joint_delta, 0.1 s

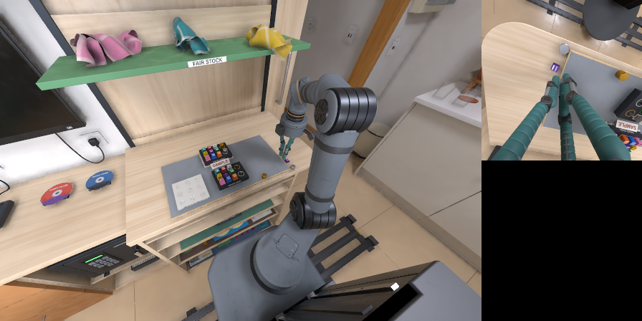R joints 68 -45 10 104 -22 78 -109, 409 -263 46, 0 1 -100, -90 44 0, 11. Torso joints 608. Base. Head -24 48. Camera 12 136 581, 61 -28 -74, -41 -91 0

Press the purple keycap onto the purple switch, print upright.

R503512510496498492520500 B500500500
